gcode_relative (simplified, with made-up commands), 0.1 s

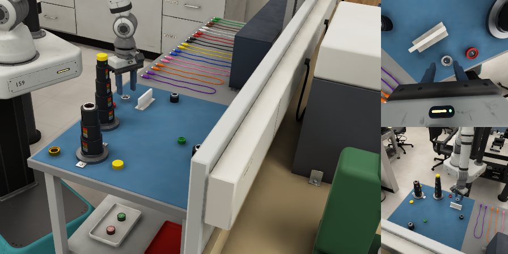R 341 247 41, 0 0 -100, -7 -100 0, 44. Base. Camera 1400 -607 732, -56 64 -52, 72 69 6

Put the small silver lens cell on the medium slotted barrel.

G91 G1 X0.0 Y0.0 Z-0.9
